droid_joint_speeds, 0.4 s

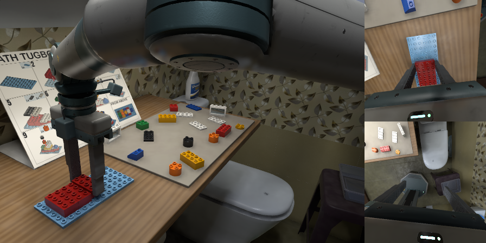R joints 124 41 -83 122 -52 100 -94, 407 -167 322, 0 0 -100, 0 -100 0, 128. L joints -45 108 28 89 104 -71 -68, 522 629 31, 0 -1 -100, -97 -24 0, 62. Torso joints 675. Camera 32 829 385, 66 -65 -38, -68 -73 5

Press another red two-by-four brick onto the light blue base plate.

[0.00, -0.01, 0.00, -0.01, 0.00, 0.00, 0.00, 0.00, -0.08, 0.02, 0.00, -0.03, 0.01, 0.08, -0.02, 0.59, 0.000]
